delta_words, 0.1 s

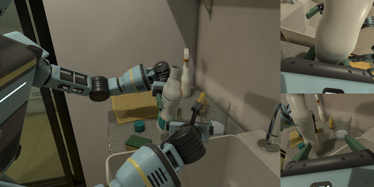R 147 395 595, 25 30 92, 97 0 -26, 110. L 89 398 707, 2 42 -91, -98 -19 -11, 58. Camera 555, -3 42 91, 100 6 0

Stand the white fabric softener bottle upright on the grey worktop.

R left 24 up 2 away 3 ccw 5 L left 6 down 3 away 3 cw 5 tipright 6 close 4
